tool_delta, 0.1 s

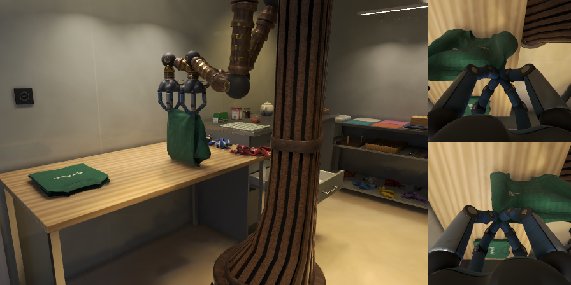R -256 205 1766, 0 100 0, 2 0 -100, 8, tips 0 -15 174, 14 -1 173, -2 13 173, -10 3 172. L -111 205 1625, 0 100 0, 100 0 2, 7, tips 0 13 174, 14 -1 174, 0 -14 173, -8 2 171. Base. Camera 1319, 0 22 98, 100 0 0

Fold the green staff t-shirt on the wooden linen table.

R499500480500500500492t500520486i469501476m502468475r530498476 L500500481500500500493t500480487i469500476m500533475r526498479 B500500500
